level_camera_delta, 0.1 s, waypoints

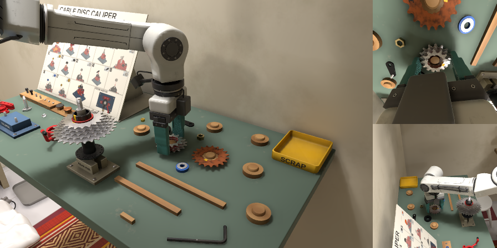R -45 375 604, 0 100 0, -39 0 -92, 70. Base. Camera 395, -1 48 88, 100 2 0

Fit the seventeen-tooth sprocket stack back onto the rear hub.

R497461498500498500490 B500500500
